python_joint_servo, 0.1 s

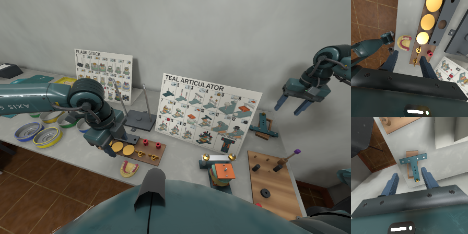R joints 73 79 -68 86 -94 94 38, 427 -517 179, 1 0 -100, 53 85 0, 60. L joints 101 45 -106 123 -88 79 -38, 367 150 153, 1 0 -100, 90 -43 1, 58. Torso joints 405. Base. Head -8 46. Camera 109 -11 534, 69 -10 -72, -14 -99 0
right.servo_j([1.267, 1.378, -1.188, 1.502, -1.634, 1.644, 0.665])
right.gripper.move(0.060)
left.servo_j([1.756, 0.779, -1.848, 2.147, -1.545, 1.374, -0.667])
left.gripper.move(0.058)
torso.move(0.405)
base.move(0.000, 0.000, 0.000)
head.move(-0.138, 0.804)

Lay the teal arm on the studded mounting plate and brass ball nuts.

right.servo_j([1.256, 1.355, -1.194, 1.466, -1.644, 1.626, 0.651])
right.gripper.move(0.045)
left.servo_j([1.755, 0.778, -1.848, 2.145, -1.544, 1.374, -0.667])
